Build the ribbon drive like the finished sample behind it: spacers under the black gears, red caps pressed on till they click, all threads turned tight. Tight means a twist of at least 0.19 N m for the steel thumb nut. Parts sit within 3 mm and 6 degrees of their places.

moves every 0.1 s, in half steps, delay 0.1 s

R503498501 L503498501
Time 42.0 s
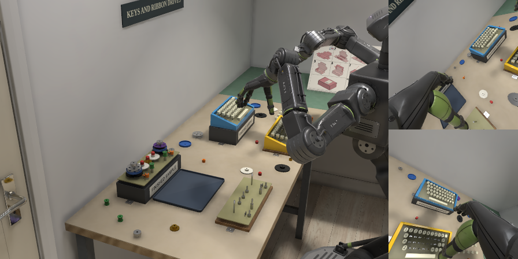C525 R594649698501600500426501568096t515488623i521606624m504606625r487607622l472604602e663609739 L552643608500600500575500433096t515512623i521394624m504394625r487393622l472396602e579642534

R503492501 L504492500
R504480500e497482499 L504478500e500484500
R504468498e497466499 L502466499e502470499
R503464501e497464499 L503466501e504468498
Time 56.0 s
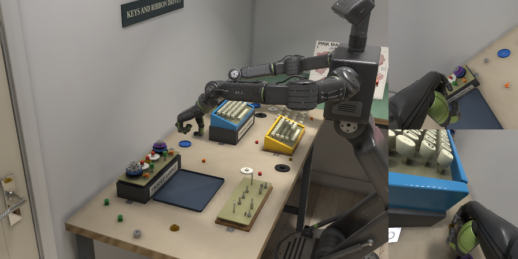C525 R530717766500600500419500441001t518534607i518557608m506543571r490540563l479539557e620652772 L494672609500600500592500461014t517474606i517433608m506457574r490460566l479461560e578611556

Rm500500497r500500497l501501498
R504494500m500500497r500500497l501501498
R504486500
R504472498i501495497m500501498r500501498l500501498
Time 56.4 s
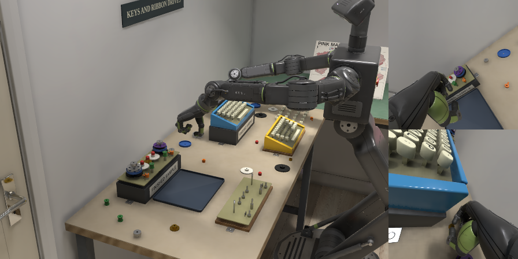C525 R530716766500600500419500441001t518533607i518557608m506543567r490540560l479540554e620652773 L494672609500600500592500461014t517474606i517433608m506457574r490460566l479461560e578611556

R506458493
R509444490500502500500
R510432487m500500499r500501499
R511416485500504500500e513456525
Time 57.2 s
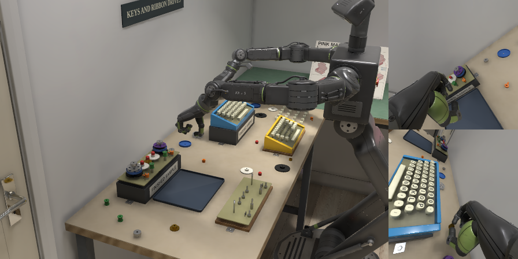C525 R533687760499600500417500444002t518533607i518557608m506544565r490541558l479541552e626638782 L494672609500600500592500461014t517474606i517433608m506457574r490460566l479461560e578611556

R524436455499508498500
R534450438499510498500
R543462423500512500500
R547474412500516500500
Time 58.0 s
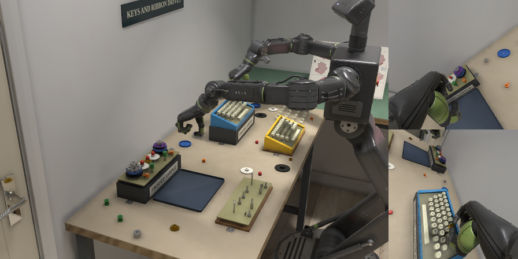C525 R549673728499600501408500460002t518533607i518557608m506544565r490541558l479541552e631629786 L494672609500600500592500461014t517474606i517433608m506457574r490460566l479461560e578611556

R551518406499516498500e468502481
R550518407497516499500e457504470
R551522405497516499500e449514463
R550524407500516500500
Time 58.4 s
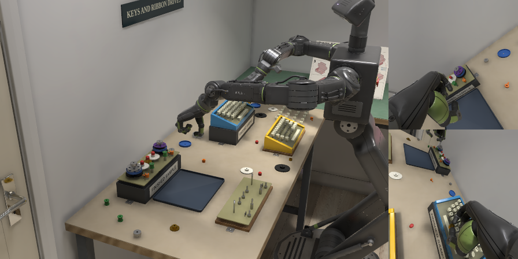C525 R560677708500600500404500471002t518533607i518557608m506544565r490541558l479541552e625629782 L494672609500600500592500461014t517474606i517433608m506457574r490460566l479461560e578611556

R550524407500516500500
R549526412500514500500
R546526415500514500500
R540526426499514498500
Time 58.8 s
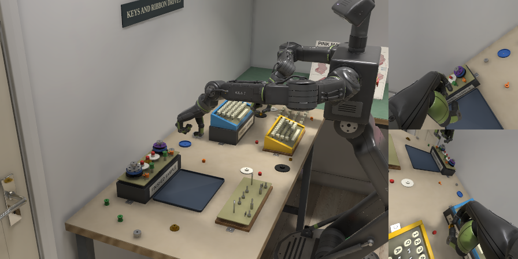C525 R570683688500600501402500482002t518533607i518557608m506544565r490541558l479541552e612635770 L494672609500600500592500461014t517474606i517433608m506457574r490460566l479461560e578611556

R532524443500510500500e460522437
R524522459498506501500e474516455
R516520476498504501500
R509512490
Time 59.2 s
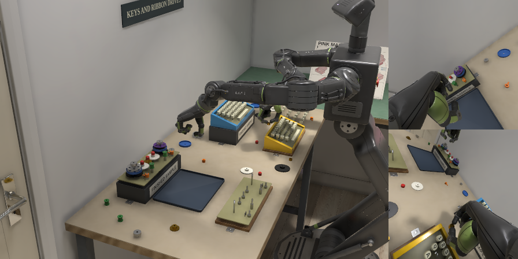C525 R576689676500600500401500489002t518533607i518557608m506544565r490541558l479541552e603640757 L494672608500600500592500461014t517474606i517433608m506457574r490460566l479461560e578611556

R504504498
hold
hold
hold
B500502500
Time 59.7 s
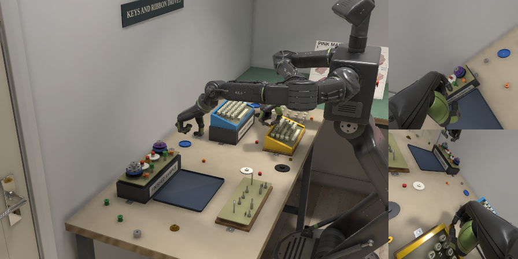C525 R576690675500600500401500489002t518533607i518557608m506544565r490541558l479541552e603641756 L494672609500600500592500461014t517474606i517433608m506457574r490460566l479461560e578611556

B500507500
B499514500
B498522500
B497530499
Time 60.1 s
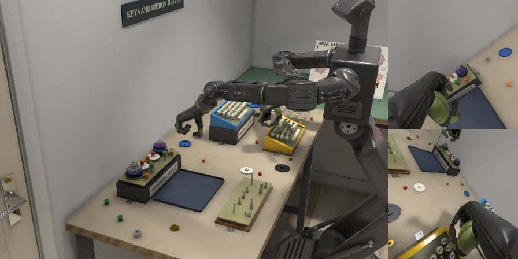C525 R575690672500600499401500489002t518533607i518557608m506544565r490541558l479541552e602641753 L492672606500600499592500461014t517474606i517433608m506457574r490460566l479461560e577611553

R502498495 B497537499
B496542499
B496547500
B496551500
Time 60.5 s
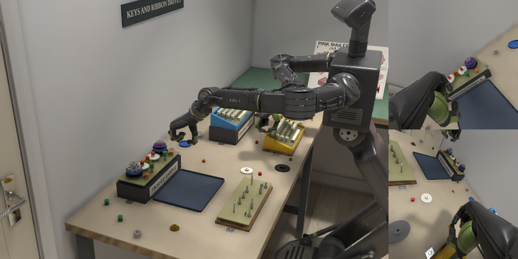C525 R570690656500600500401500489002t518533607i518557608m506544565r490541558l479541552e597641738 L487672589500600500592500461014t517474606i517433608m506457574r490460566l479461560e572611539

Rt499504498r500501499 B496554499
B495556499
B495557499
B495558500
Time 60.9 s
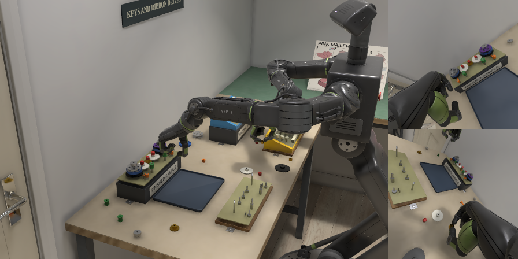C525 R562690633500600500401500489002t517534607i518557608m506544565r490542557l479541552e590641716 L479672567500600500592500461014t517474606i517433608m506457574r490460566l479461560e564611517

B495555500
B495554499
B496551499
B496547499
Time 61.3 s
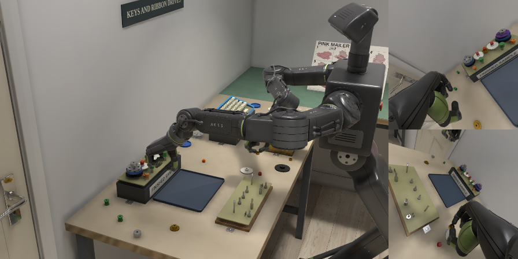C525 R555690610500600500401500490002t517534607i518557608m506544565r490542557l479541552e582641693 L472672544500600500592500461014t517474606i517433608m506457574r490460566l479461560e556611494

B497543500
B497536500
B497530500
B498523499
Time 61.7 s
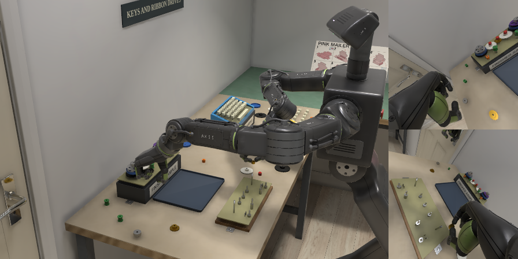C525 R549690593500600500401500490002t517534607i518557608m506544565r490542557l479541552e577641676 L466672527500600500592500461014t517474606i517433608m506457574r490460566l479461560e550611476

B499515499
B499507500
hold
hold
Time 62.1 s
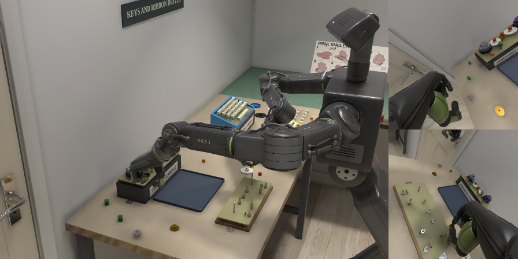C525 R547690588500600500401500490002t517534607i518557608m506544565r490542557l479541552e575641669 L464672522500600500592500460014t517474606i517433608m506457574r490460566l479461560e547611469

hold
hold
R502500499 L501498497
R505506507
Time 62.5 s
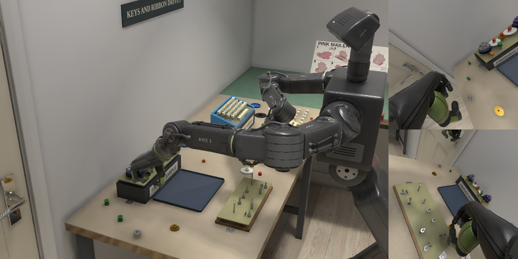C525 R548690589500600500401500490002t517534607i518557608m506544565r490542557l479541552e574641669 L464672523500600500592500460014t517474606i517433608m506457574r490460566l479461560e548611469

R508514514
R508518514
R504518509
R503514503
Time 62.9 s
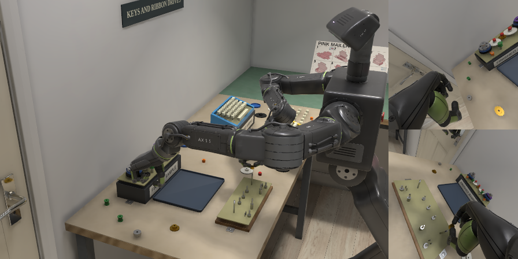C525 R548693591500600500401500490002t517534607i518557608m506544565r490542557l479541552e576643671 L464672523500600500592500460014t517474606i517433608m506457574r490460566l479461560e548611469

R502506499
R502502499
hold
hold
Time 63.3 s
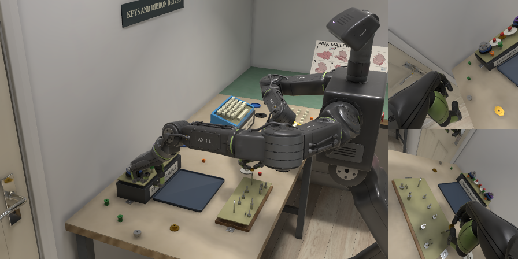C525 R548695591500600500401500490002t517534607i518557608m506544565r490542557l479541552e576644671 L464672523500600500592500460014t517474606i517433608m506457574r490460566l479461560e548611469

hold
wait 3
R505504507
R507510510
hold
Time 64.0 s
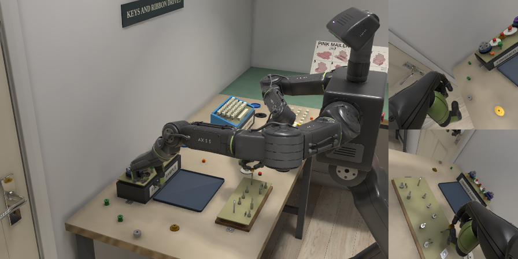C525 R549696592500600500401500490002t517534607i518557608m506544565r490542557l479541552e577645671 L464672523500600500592500460014t517474606i517433608m506457574r490460566l479461560e548611469

hold
R503498501
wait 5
R503500501
R502504499
R502504499
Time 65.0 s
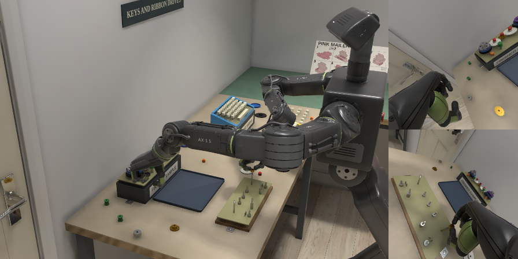C525 R549697592500600500401500490002t517534607i518557608m506544565r490542557l479541552e578645672 L464672523500600500592500460014t517474606i517433608m506457574r490460566l479461560e548611469

R504502500
R503502501
R503504501
R503504501
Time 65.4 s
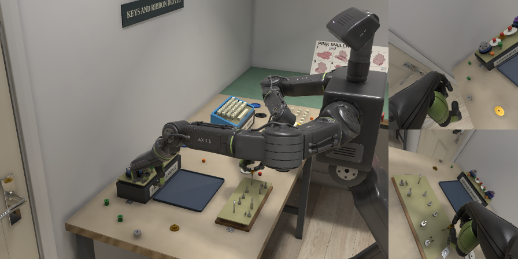C525 R549698592500600500401500490002t517534607i518557608m506544565r490542557l479541552e578646672 L464672523500600500592500460014t517474606i517433608m506457574r490460566l479461560e548611469

R503504501
R503504501
R503504501
hold
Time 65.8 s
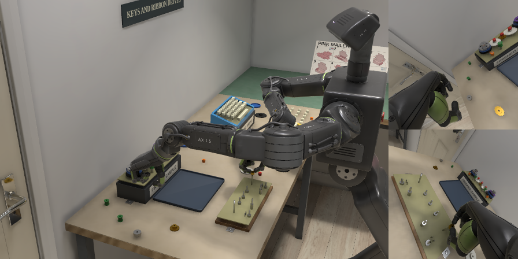C525 R549699592500600500401500490002t517534607i518557608m506544565r490542557l479541552e578647672 L464672523500600500592500460014t517474606i517433608m506457574r490460566l479461560e548611469

hold
hold
R503502501
R503506501
R503510501
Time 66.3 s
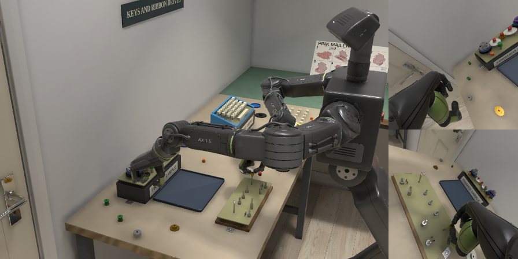C525 R549700592500600500401500490002t517534607i518557608m506544565r490542557l479541552e578647672 L464672523500600500592500460014t517474606i517433608m506457574r490460566l479461560e548611469

R503510501
hold
hold
hold
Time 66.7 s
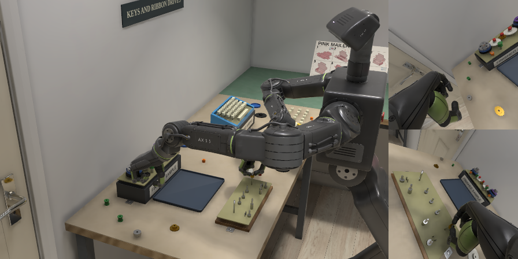C525 R549702592500600500401500490002t517534607i518557608m506544565r490542557l479541552e578649672 L464672523500600500592500460014t517474606i517433608m506457574r490460566l479461560e548611469

R503514501
R503528501e501508497
R503534501
R503530501
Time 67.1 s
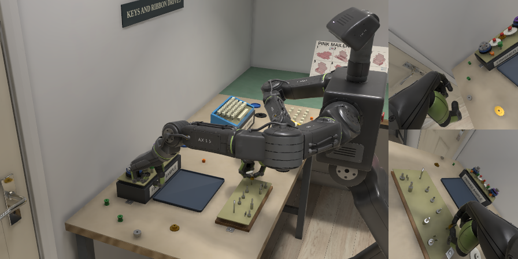C525 R549705592500600500401500490002t517534607i518557608m506544565r490542557l479541552e579650672 L464672523500600500592500460014t517474606i517433608m506457574r490460566l479461560e548611469

R503522501
R503510501
R503504501
R503500501
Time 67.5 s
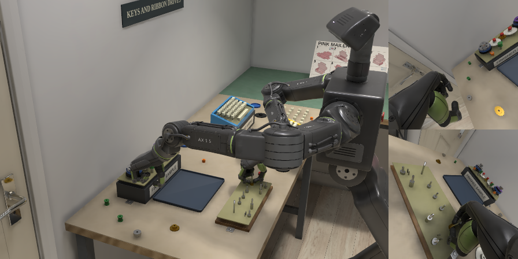C525 R549710592500600500401500490002t517534607i518557608m506544565r490542557l479541552e580653671 L464672523500600500592500460014t517474606i517433608m506457574r490460566l479461560e548611469

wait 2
Rt501502499i501497499
Rt500501500i500499500
Rt500498500i500502500
Rt500495500i499505500
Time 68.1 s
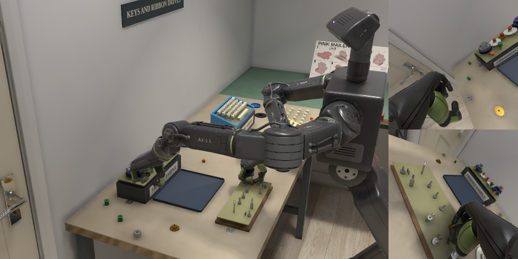C525 R549711592500600500401500490002t517534607i519557609m506544565r490542557l479541552e580653671 L464672523500600500592500460014t517474606i517433608m506457574r490460566l479461560e548611469

Rt500494501i499508499m500500502r500499502l500499502
Rt500498500m500499506l500500503
Ri500503500m500500506r500499506l500499503
Rt501501499m500500506r500499505l500500503
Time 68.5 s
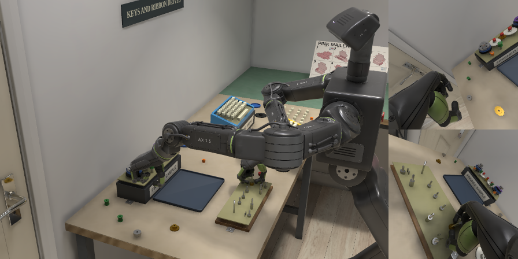C525 R549711592500600500401500490010t517528607i518564608m506544567r490541559l479541554e580653671 L464672523500600500592500460014t517474606i517433608m506457574r490460566l479461560e548611469

R503490501m500500504r500500504l500500503
R503476501r500500502l500500502
R503456501r500500502l500500502
R503438501m500500501
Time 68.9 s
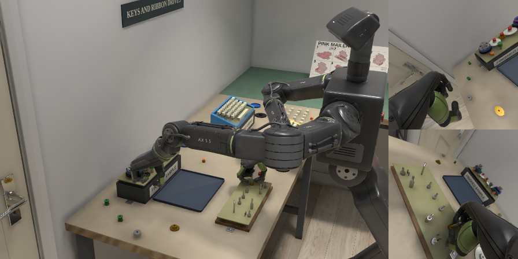C525 R549709592500600500401500490009t518530606i518564608m506543573r490541564l478541557e580652671 L464672523500600500592500460014t517474606i517433608m506457574r490460566l479461560e548611469

R494436511500502500500r500500502l500499501e490456507
R478446529500508500500l501499501e498458516
R460456550500514500500
R449464569500520500500
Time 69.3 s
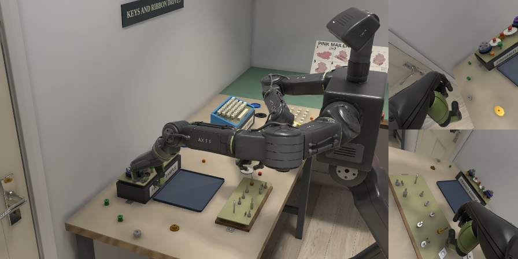C525 R547696595500600500400500492009t518530606i518564608m506543574r490541566l478540559e578644674 L464672522500600500592500460014t517474606i517433608m506457574r490460566l479461560e548611469

R447470584500522500500
R447472590500522500500e531472541
R450474593500524500500e532474541
R456474595501524502500e533478536
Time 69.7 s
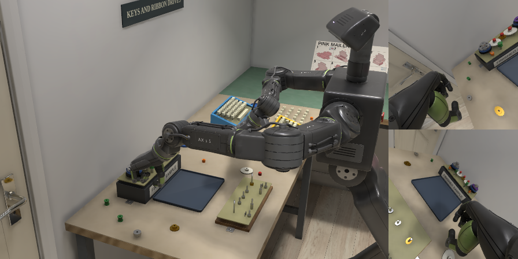C525 R535690611500600500400500508009t518530606i518564608m506543574r490541566l479539559e584638683 L464672523500600500592500460014t517474606i517433608m506457574r490460566l479461560e548611469

R463476596501522502500e534480533
R467476601500522500500
R472478603500520500500
R477480605500520500500
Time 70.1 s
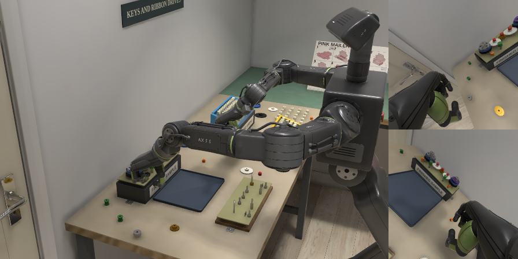C525 R526685632500600500403500525009t518530606i518564608m506543574r490541566l479539559e592634691 L464672523500600500592500460014t517474606i517433608m506457574r490460566l479461560e548611469

R482480606501522502500
R488480605501522502500e536484524
R495480605500520500500
R500480607500520500500
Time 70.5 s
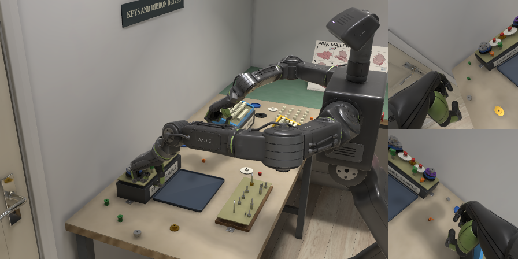C525 R521681655500600500408500540009t518530606i518564608m506543574r490541566l479539559e601631698 L464672523500600500592500460014t517474606i517433608m506457574r490460566l479461560e548611469

R503482610501520502500
R509482607501520502500
R515484607500520500500e538486517
R519482605502518499500
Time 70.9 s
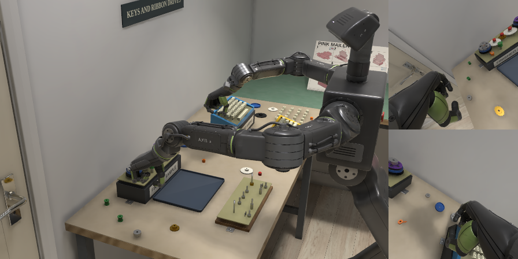C525 R521677679500600500416500554009t518530606i518564608m506543574r490541566l479539559e610630702 L464672523500600500592500460014t517474606i517433608m506457574r490460566l479461560e548611469

R523484605502518499500
R528486606500520500500
R533490603500520500500
R537492602501518502500
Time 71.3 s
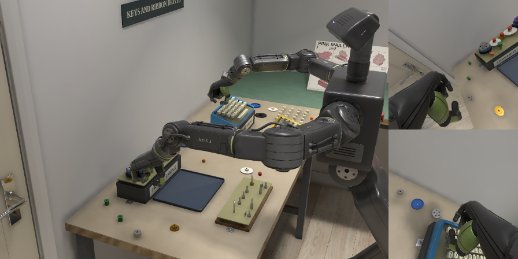C525 R525674702500600500424500565009t518530606i518564608m506543574r490541566l479539559e619628706 L464672523500600500592500460014t517474606i517433608m506457574r490460566l479461560e548612469

R541496602501518502500e539494510
R546498598500518500500
R550498598500518500500
R553502593500518500500
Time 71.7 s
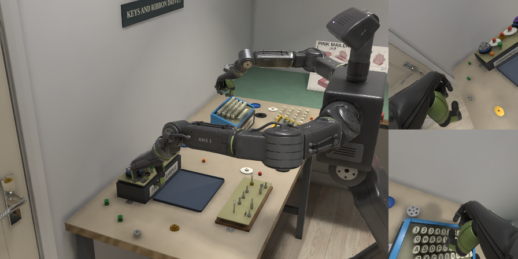C525 R533673724500600500434500575009t518530606i518564608m506543574r490541566l479539559e627627708 L464672523500600500592500460014t517474606i517433608m506457574r490460566l479461560e548612469

R558504590502518499500
R562504589502518499500
R565506585501516502500
R565512581501516502500e529498503
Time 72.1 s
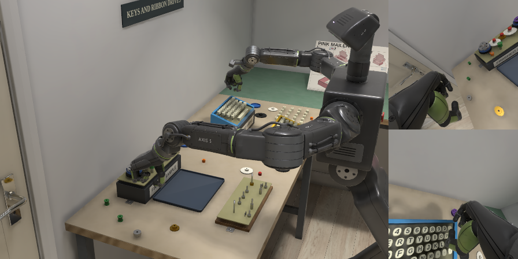C525 R545674744500600500444500583009t518530606i518564608m506543574r490541566l479539559e635628709 L464672523500600500592500460014t517474606i517433608m506457574r490460566l479461560e548612469

R565522577500516500500e529496501
R567534571500516500500
R568546567500514500500
R569550564502514499500 L502496499
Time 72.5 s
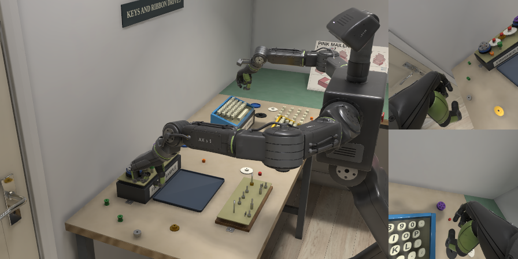C525 R559680761500600500455500589009t518530606i518564608m506543574r490541566l479539559e641628709 L464672523500600500592500460014t517474606i517433608m506457574r490460566l479461560e548612469

R572552563502514499500
R573550558500514500500
R576550557500516500500
R577550554500514500500
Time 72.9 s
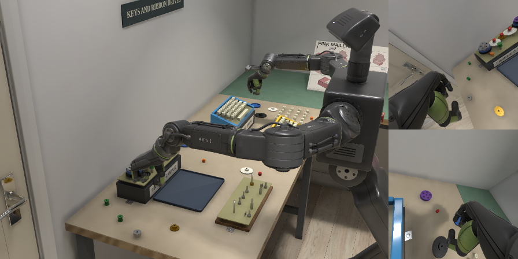C525 R574691775500600500464500593009t518530606i518564608m506543574r490541566l479539559e646631709 L464672523500600500592500460014t517474606i517433608m506457574r490460566l479461560e548612469

R578550551501514502500
R579550549503514501500
R572546541502512499500
R562542534500510500500
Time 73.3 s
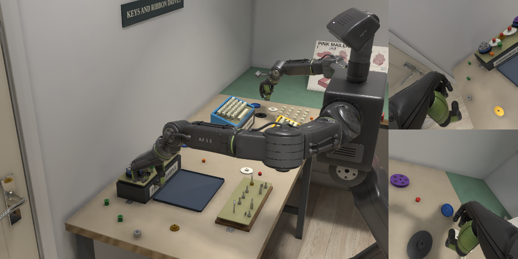C525 R591703787500600500475500597009t518530606i518564608m506543574r490541566l479539559e648635708 L464672523500600500592500460014t517474606i517433608m506457574r490460566l479461560e548612469

R550536525500508500500
R532526515502506499500
R518518506
R507510501500502500500
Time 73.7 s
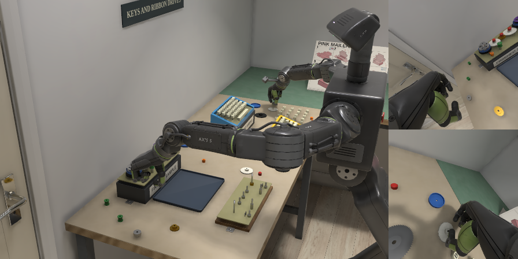C525 R602711793500600500480500598009t518530606i518564608m506543574r490541566l479539559e646639708 L464672523500600500592500460014t517474606i517433608m506457574r490460566l479461560e548612469

R502504499
hold
hold
hold
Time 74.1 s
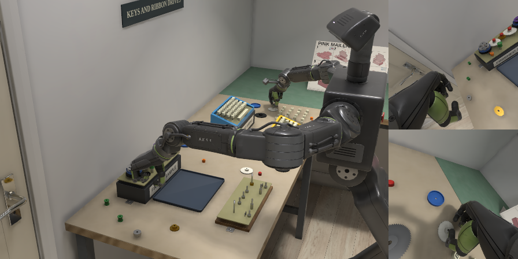C525 R603713793500600500481500598009t518530606i518564608m506543574r490541566l479539559e645640708 L464672523500600500592500460014t517474606i517433608m506457574r490460566l479461560e548612469

hold
hold
R500496496
hold
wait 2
